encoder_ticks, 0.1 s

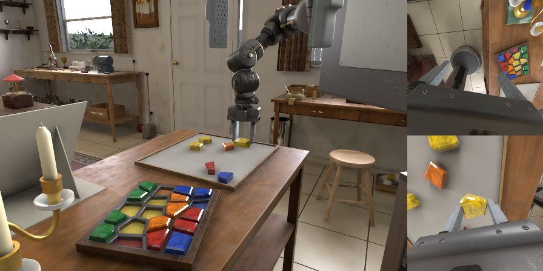R joints 76 104 -113 128 -58 -19 52, 182 -539 86, 0 0 -100, -83 55 0, 56. L joints 147 19 -124 125 -49 37 -137, 400 148 419, 0 0 -100, 49 -87 0, 110. Torso joints 787. Base. Camera 506 419 406, -17 -94 -29, -98 18 0
2908,3227,764,3506,1393,1833,2636,56,3724,2262,636,3473,1493,2470,492,110,787,0,0,2048

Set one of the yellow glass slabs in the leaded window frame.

2914,3116,821,3494,1328,1847,2620,46,3724,2262,636,3473,1493,2470,491,110,787,0,0,2048
